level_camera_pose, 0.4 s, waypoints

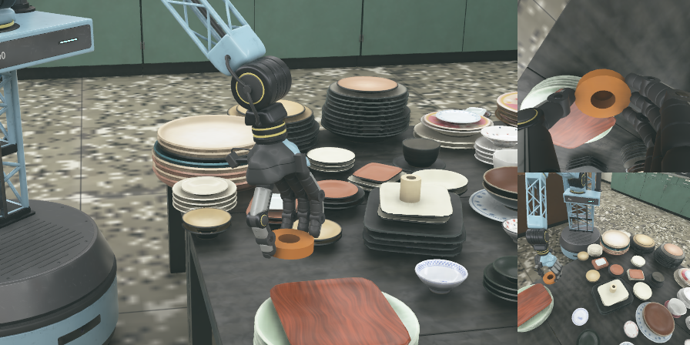R 52 634 1420, 16 98 -7, 59 -5 80, 83, tips 0 -55 176, 30 40 178, 0 52 178, -30 44 178. Camera 779, 0 34 94, 100 0 0
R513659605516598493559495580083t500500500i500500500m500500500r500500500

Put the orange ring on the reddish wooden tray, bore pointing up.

R522659578516598492566496575068t500516499i500496500m500483498r500492499
